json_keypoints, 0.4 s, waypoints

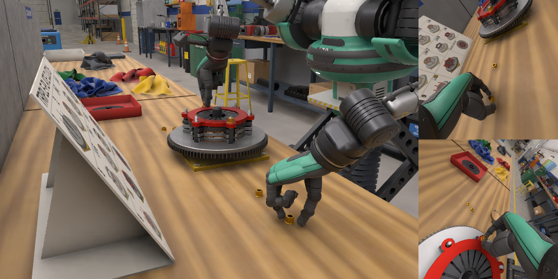R 445 -83 121, -1 1 -100, -8 -100 -1, 1, tips 16 35 124, 16 58 126, 7 45 63, -10 43 56, -22 42 50. L 465 366 15, 0 -1 -100, -52 86 0, 11, tips 15 -29 124, 16 -66 125, 7 -44 74, -10 -40 66, -21 -39 59. Base. Camera 797 820 342, -35 -88 -32, -93 37 -1
{"right": {"points": [446.2, -84.9, 240.9, 446.0, -72.8, 121.0, 444.3, -94.1, 120.8], "thumb": [16.0, 35.0, 124.0], "index": [15.8, 57.9, 125.8], "middle": [6.5, 44.8, 62.6], "ring": [-10.1, 43.1, 55.6], "little": [-22.0, 42.0, 50.4]}, "left": {"points": [465.5, 366.6, 135.3, 457.2, 379.3, 15.3, 473.3, 352.7, 15.4], "thumb": [14.8, -28.5, 124.2], "index": [15.5, -65.5, 125.1], "middle": [6.6, -43.7, 74.0], "ring": [-10.0, -39.9, 65.7], "little": [-21.4, -38.9, 59.4]}, "base": [0.0, 0.0, 0.000]}

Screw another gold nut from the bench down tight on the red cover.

{"right": {"points": [447.7, -83.6, 240.6, 443.7, -70.7, 120.7, 449.0, -94.4, 120.5], "thumb": [15.8, 32.3, 124.2], "index": [14.9, 60.0, 126.0], "middle": [6.5, 44.3, 62.9], "ring": [-10.2, 43.3, 55.5], "little": [-21.3, 41.2, 51.1]}, "left": {"points": [465.8, 366.9, 134.9, 459.8, 375.6, 14.9, 471.1, 356.9, 15.0], "thumb": [14.8, -36.0, 124.3], "index": [15.6, -59.6, 125.1], "middle": [6.6, -43.8, 74.2], "ring": [-10.1, -39.8, 65.7], "little": [-21.1, -38.8, 59.1]}, "base": [0.1, -0.1, 0.000]}
